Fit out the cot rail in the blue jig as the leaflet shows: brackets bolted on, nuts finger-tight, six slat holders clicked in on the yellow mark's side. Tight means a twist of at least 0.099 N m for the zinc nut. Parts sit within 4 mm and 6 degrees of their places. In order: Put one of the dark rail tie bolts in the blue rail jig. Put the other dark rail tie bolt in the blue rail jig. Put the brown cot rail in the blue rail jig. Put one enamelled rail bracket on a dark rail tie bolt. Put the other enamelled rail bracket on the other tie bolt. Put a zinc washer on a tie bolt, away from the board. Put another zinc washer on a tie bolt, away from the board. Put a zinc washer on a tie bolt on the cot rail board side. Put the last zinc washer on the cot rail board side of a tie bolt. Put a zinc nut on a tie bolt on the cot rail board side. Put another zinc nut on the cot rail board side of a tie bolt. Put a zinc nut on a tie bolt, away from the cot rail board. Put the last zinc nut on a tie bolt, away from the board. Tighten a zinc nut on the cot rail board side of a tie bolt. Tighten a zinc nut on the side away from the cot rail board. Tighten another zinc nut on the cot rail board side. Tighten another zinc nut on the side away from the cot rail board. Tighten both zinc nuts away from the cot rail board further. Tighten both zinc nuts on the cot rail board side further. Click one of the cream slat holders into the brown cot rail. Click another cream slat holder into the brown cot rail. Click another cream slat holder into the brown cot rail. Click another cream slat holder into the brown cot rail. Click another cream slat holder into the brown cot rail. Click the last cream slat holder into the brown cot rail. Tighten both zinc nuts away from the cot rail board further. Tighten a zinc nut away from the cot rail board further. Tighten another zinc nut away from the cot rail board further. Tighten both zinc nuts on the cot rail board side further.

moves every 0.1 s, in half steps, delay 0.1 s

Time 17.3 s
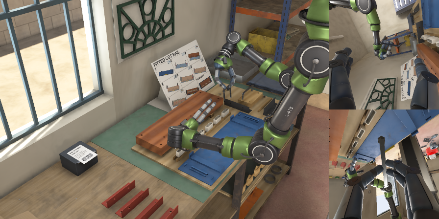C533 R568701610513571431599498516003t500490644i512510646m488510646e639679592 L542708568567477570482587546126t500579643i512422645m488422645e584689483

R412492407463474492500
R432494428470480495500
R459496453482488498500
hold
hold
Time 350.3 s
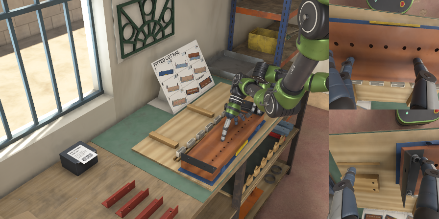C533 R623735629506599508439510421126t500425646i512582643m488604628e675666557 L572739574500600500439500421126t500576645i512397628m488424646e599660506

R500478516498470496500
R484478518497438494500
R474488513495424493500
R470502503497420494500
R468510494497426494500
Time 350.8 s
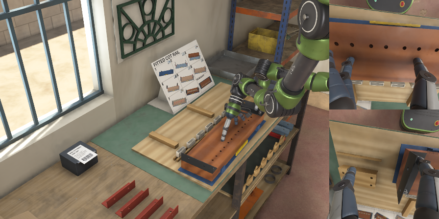C533 R621732631506600508464509407126t500425646i512575646m488604628e677666556 L572739574499600500439500421126t500576645i512397628m488424646e599660506

R479512492498448496500
hold
R496502496500490500500
hold
hold
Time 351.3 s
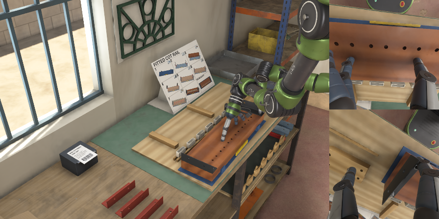C533 R618734631507599508493509401126t500425646i512574647m488604628e679666555 L572739574499600500439500421126t500576645i512397628m488424646e599660506

hold
R494506495
R489510493500504502500
R493510489502516502500
R504504486502530502500
R510498487504542504500
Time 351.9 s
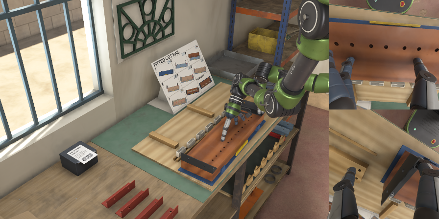C533 R617735630506599508490509401126t500425646i512575646m488604628e678666555 L572739574499600500439500421126t500576645i512397628m488424646e599660506

R511496491504548504500
R510496497504550504500
R512496503504550504500
R515498506504548504500
R523498507504548502500
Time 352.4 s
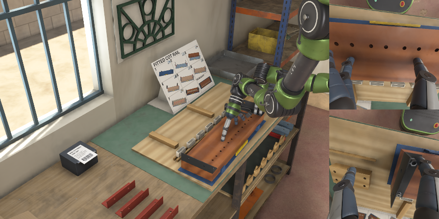C533 R619735628506600508460510409126t500425646i512577645m488604628e677666556 L572739574499600501439500421126t500576645i512397628m488424646e599660506

R532498506504548502500
R534496504504544502500
R519486510502510500500
R498476516498470496500
R482478518497436494500
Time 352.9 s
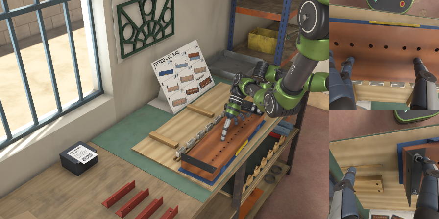C533 R624735629506599508435510425126t500425646i512585642m488604628e675666557 L572739574500600500439500421126t500576645i512397628m488424646e599660506

R474488513495422493500
R470502503497420494500
R469512492497426494500
R471518487498448496500
R479518486
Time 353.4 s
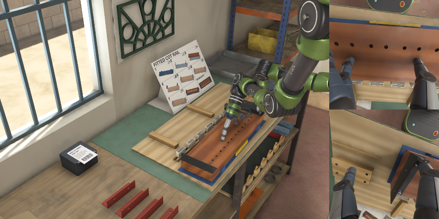C533 R619733631507599508481509402126t500425646i512574647m488604628e678666555 L572739574500600501439500421126t500577645i512397628m488424646e599660506

R491512487502506502500
R504504486504528504500
R509498489504542504500
R511498491504548504500
R510496497504550504500
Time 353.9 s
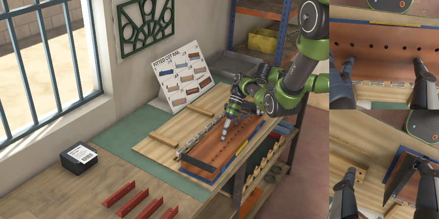C533 R618735628506599508480509402126t500425646i512574647m488604628e678666555 L572739574499600501439500421126t500577645i512397628m488424646e599660506

R510496501504550504500
R515496506504550504500
R523498509504550504500
R532498506504550502500
R534496504504544502500
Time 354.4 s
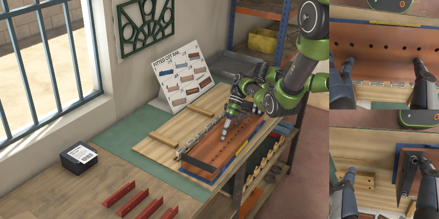C533 R621735628506599508448510415126t500425646i512580644m488604628e676666557 L572739574500600501439500421126t500576645i512397628m488424646e599660506

R519486508500508500500
R498476516498470496500
R482478518497438494500
R474488515497424494500
R470502503497420494500
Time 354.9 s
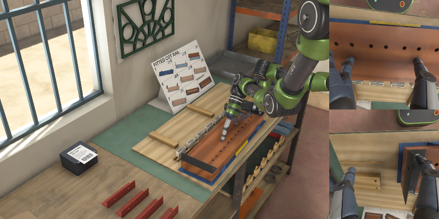C533 R623732631506599508448510415126t500425646i512577646m488604628e676666557 L572739574499600500439500421126t500576645i512397628m488424646e599660506

R469512492497426494500
R471518487498448496500
R479518488
R491512487502506502500
R504504486502528504500
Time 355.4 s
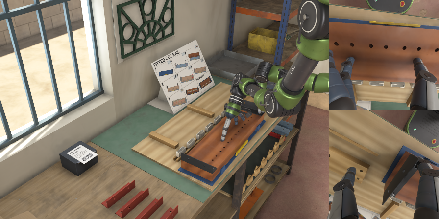C533 R617735630507599508492509401126t500425646i512574647m488604628e678666555 L572739574499600501439500421126t500576645i512397628m488424646e599660506

R510498487504542504500
R511496491504548504500
R510496497504550504500
R510496503504550504500
R515498506504550504500
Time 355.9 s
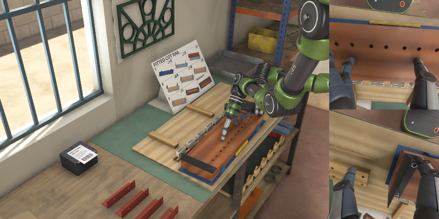C533 R619735628506599508467510406126t500425646i512576646m488604628e677666556 L572739574499600501439500421126t500577645i512397628m488424646e599660506

R523498507504550504500
R532498506504550504500
R534496504504544502500
R519486510502510500500
R498476516498470496500
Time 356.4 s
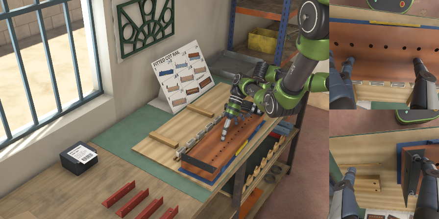C533 R623735629506600508437510423126t500425646i512583642m488604628e675666557 L572739574500600500439500421126t500576645i512397628m488424646e599660506

R484478518497438494500
R474488513495424491500
R470502503497420494500
R467512492497426494500
R471518487498448496500
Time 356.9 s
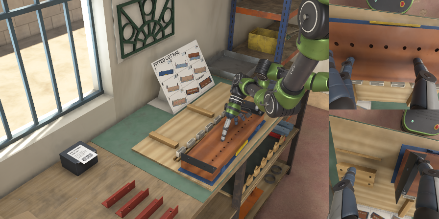C533 R621732632507599508470509405126t500425646i512575646m488604628e677666556 L572739574499600500439500421126t500577645i512397628m488424646e599660506

R479518486
R491512487502506502500
R504504486502528504500
R509498489504542504500
R511496491504548504500
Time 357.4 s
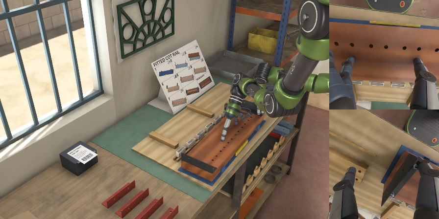C533 R617735629507599508486509401126t500425646i512574647m488604628e678666555 L572739574499600500439500421126t500577645i512397628m488424646e599660506

R510496497504550504500
R510496501504550504500
R515498506504550504500
R523498509504550504500
R532498506504550504500
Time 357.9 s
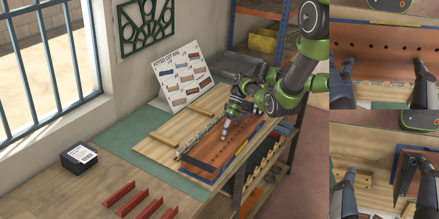C533 R620735628506599508454510412126t500425646i512578645m488604628e676666557 L572739574499600501439500421126t500577645i512397628m488424646e599660506

R536494504504546502500
R527482509502522500500
R512468515500500498500
R503466512500494498500
R493472505502502500500
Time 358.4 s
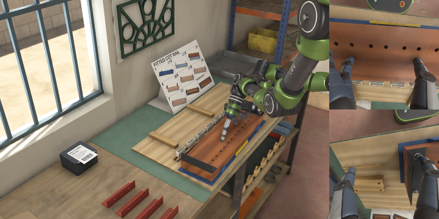C533 R625733630506599508435510425126t500425646i512579644m488604628e675666557 L572739574500600500439500421126t500576645i512397628m488424646e599660506

R490478499502512500500
R490484497502514500500
R494490497500512500500
R498494498
hold
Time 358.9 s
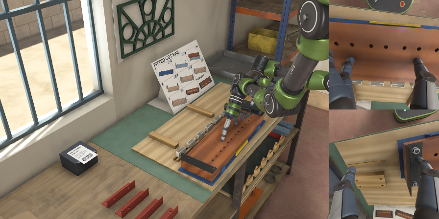C533 R624728631507599509431511428126t500425646i512574647m488604628e674666558 L572739574500600500439500421126t500577645i512397628m488424646e599660506

R500498498
hold
hold
R496502500500490500500
R494504499500480500500
R490506499498468498500
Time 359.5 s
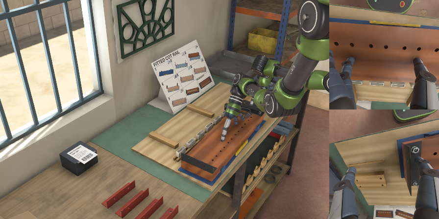C533 R623728631506599508432510427126t500425646i512574647m488604628e674666559 L572739574499600500439500421126t500577645i512397628m488424646e599660506

R486506500498458496500
R480508500498444496500
R478510500496434496500
R478512500496432496500
R480512500496438496500
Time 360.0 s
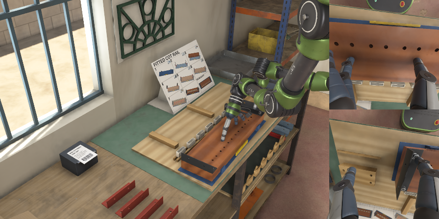C533 R620730631507599508463510407126t500425646i512574647m488604628e676666557 L572739574499600501439500421126t500577645i512397628m488424646e599660506

R484518500498450498500
R486524500498464498500
R486524496500480500500
R487518492
R493510487502512502500
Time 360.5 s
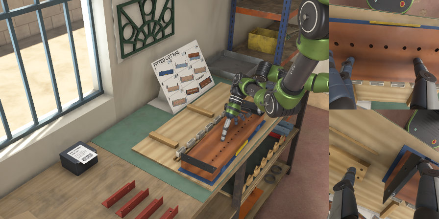C533 R617735631507599509493509401126t500425646i512574647m488604628e678666555 L572739574499600501439500421126t500577645i512397628m488424646e599660506

R502504484504530504500
R506500487504544504500
R505500489505550507500
R503500494505554507500
R500500500505556507500
